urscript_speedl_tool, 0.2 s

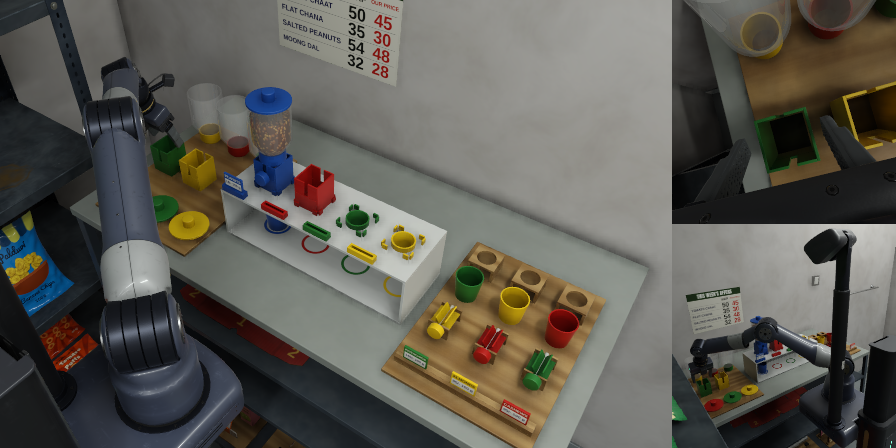R -418 947 1307, 22 93 30, 82 -1 -57, 75. Base. Camera 1053, 0 69 72, 100 -1 0

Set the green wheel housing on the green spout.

speedl(in_tool([-0.028, -0.004, 0.069, 0.00, 0.00, 0.00]), a=5)
rq_move(81)
set_base([0.000, 0.000, 0.00])
